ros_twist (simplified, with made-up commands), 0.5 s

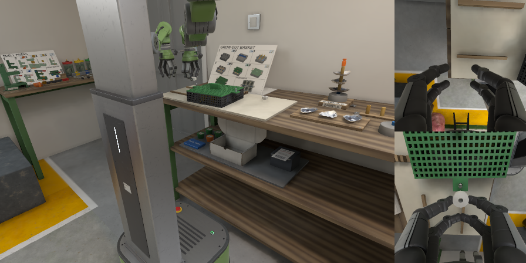R 464 277 919, 0 0 -100, -100 -7 0, 21, tips 19 -17 146, 18 20 146, -18 5 141, -18 -5 141. L 433 446 926, -1 0 -100, 2 -100 0, 41, tips 18 28 147, 18 -28 147, -18 -29 147, -18 29 147. Base. Camera -502 -716 1180, 65 65 -40, 69 -72 -6

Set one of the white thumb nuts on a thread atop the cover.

right_twist: {linear: {x: 0.002, y: -0.018, z: -0.013}, angular: {x: 0.00, y: 0.00, z: 0.00}}
right_gripper: {position: 0.006}
right_thumb: {thumb_x: 0.000, thumb_y: 0.000, thumb_z: 0.000}
right_index: {index_x: 0.000, index_y: 0.000, index_z: 0.000}
right_middle: {middle_x: 0.000, middle_y: 0.000, middle_z: 0.000}
right_ring: {ring_x: 0.000, ring_y: 0.000, ring_z: 0.000}
left_twist: {linear: {x: 0.000, y: 0.000, z: 0.000}, angular: {x: 0.00, y: 0.00, z: 0.00}}
left_gripper: {position: 0.041}
left_thumb: {thumb_x: 0.000, thumb_y: 0.000, thumb_z: 0.000}
left_index: {index_x: 0.000, index_y: 0.000, index_z: 0.000}
left_middle: {middle_x: 0.000, middle_y: 0.000, middle_z: 0.000}
left_ring: {ring_x: 0.000, ring_y: 0.000, ring_z: 0.000}
cmd_vel: {linear: {x: 0.000, y: 0.000}, angular: {z: 0.000}}
